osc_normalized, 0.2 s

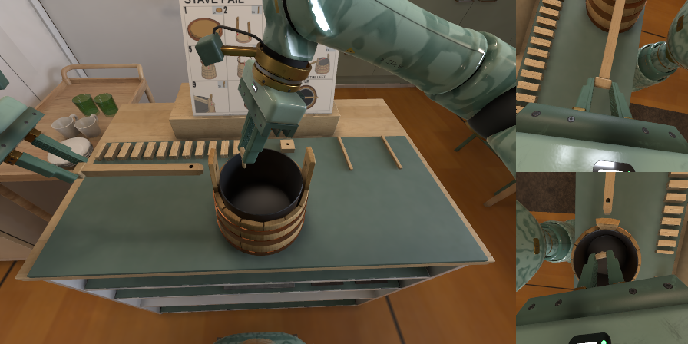R 416 6 230, -10 33 -94, 96 28 0, 17. L 420 316 192, 1 -57 -82, -100 -1 0, 27. Base. Camera 168 -2 483, 62 -2 -78, -3 -100 0

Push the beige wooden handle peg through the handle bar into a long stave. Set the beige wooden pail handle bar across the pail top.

[-0.060, 0.125, -0.057, 0.007, 0.002, 0.076, 1.00, 0.004, -0.016, -0.005, 0.002, 0.002, 0.015, 1.00, 0.000, 0.000, 0.000]
